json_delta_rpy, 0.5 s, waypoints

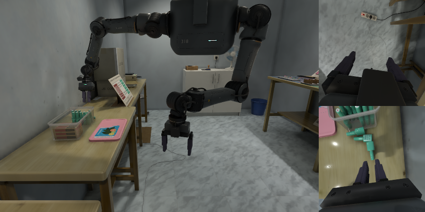R 72 -744 91, 38 15 -91, 37 -93 0, 21. L 390 -38 14, 0 0 -100, 0 -100 0, 94. Base. Camera 1043 107 408, -91 -30 -29, -31 95 -1

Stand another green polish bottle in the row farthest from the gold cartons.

{"right": {"position": {"x": 21.2, "y": 8.8, "z": -70.1}}, "left": {"position": {"x": -0.1, "y": 0.1, "z": 0.0}}, "base": {"forward": 0.0, "left": -0.1, "turn_left": 0.0}}
